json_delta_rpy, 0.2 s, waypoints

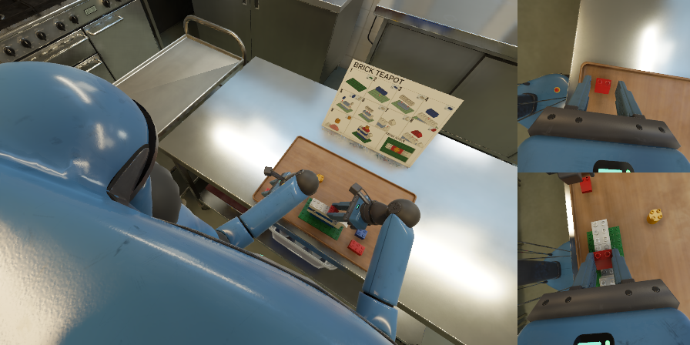R 453 -17 954, -2 59 -81, 100 3 0, 31. L 416 220 906, 1 53 -85, 100 -1 0, 46. Base. Camera 82 38 1696, 41 28 -87, 57 -82 0

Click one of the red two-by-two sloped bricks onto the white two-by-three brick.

{"right": {"position": {"x": 0.2, "y": 0.1, "z": -1.2}, "rotation": {"roll": -0.7, "pitch": 0.1, "yaw": 0.0}, "grip": 0.00}, "left": {"position": {"x": 1.0, "y": 0.6, "z": -23.3}, "rotation": {"roll": 0.0, "pitch": 0.1, "yaw": 0.0}}, "base": {"forward": 0.0, "left": 0.1, "turn_left": 0.0}}
